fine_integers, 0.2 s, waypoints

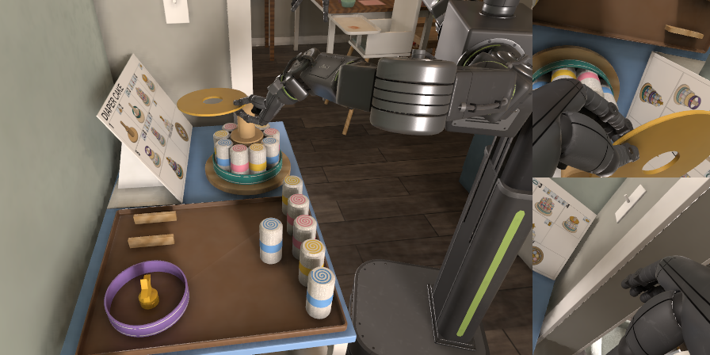R 476 -250 1175, 26 0 -97, 97 0 26, 81, tips 13 -10 103, 18 89 104, 3 89 105, -11 90 102, -24 88 86. L 574 177 1066, 97 -25 -5, 5 0 100, 0, tips 13 -32 104, 20 -43 105, 6 -44 104, -9 -36 47, -18 -35 43. Base. Camera 331 942 1447, 19 -79 -59, -97 -23 0
47639,-25022,117457,20862,20827,2720,8060,1255,-1030,10331,1775,8900,10427,331,8949,10526,-1054,8991,10218,-2367,8785,8576,57430,17700,106595,13523,10563,9917,0,1267,-3166,10408,1962,-4304,10477,635,-4369,10373,-879,-3596,4676,-1841,-3503,4256,0,0,0

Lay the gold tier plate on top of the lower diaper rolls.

47636,-25022,117459,20861,20827,2724,8060,1253,-1026,10332,1776,8898,10428,330,8947,10526,-1056,8989,10218,-2368,8783,8577,55238,11726,107861,13990,8881,8568,36,1674,-6139,8820,1646,-3091,9879,393,-3243,9708,-897,-3616,4649,-1809,-3501,4255,-7,10,-4
